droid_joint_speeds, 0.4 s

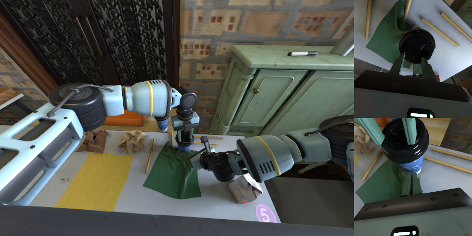R joints 103 30 -125 118 9 -51 96, 459 -53 87, 60 40 -70, 56 -83 1, 2. L joints 109 6 -103 72 103 -78 81, 495 -16 165, -16 -5 -99, 30 -95 0, 44. Torso joints 459. Base. Head 3 45. Camera 161 5 628, 71 4 -71, 5 -100 0

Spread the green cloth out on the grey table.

[0.25, 0.14, -0.22, -0.14, -0.05, 0.80, -0.31, 1.00, 0.00, 0.00, 0.00, 0.00, 0.00, 0.00, 0.00, 0.60, -0.001, 0.000, 0.000, 0.000, 0.00, 0.00]
